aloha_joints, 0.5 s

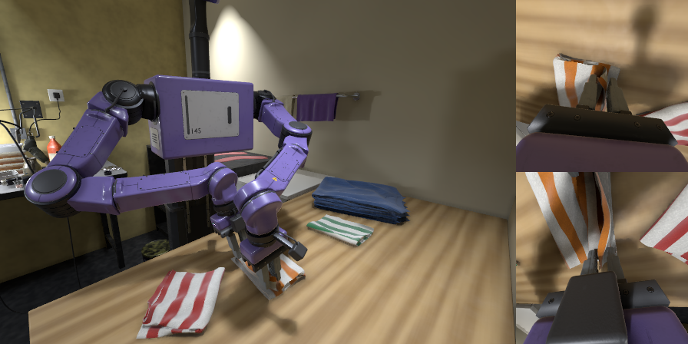R joints 38 39 108 120 -108 -94 102, 380 -44 856, 13 23 -97, 0 -97 -23, 22. L joints 70 -8 86 50 -73 -109 -83, 509 -47 854, -7 23 -97, 0 -97 -23, 22. Torso joints 829. Base. Camera 865 -340 1230, -78 57 -26, 58 81 1
[1.219, -0.143, 1.495, 0.881, -1.270, -1.904, -1.442, 0.24, 0.663, 0.676, 1.882, 2.091, -1.881, -1.645, 1.789, 0.23, 0.829, 0.000, 0.000, 0.000]

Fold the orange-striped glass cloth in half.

[1.230, -0.064, 1.574, 1.006, -1.268, -1.883, -1.438, 0.24, 0.712, 0.699, 1.895, 2.143, -1.774, -1.802, 1.871, 0.23, 0.829, 0.000, 0.000, 0.000]
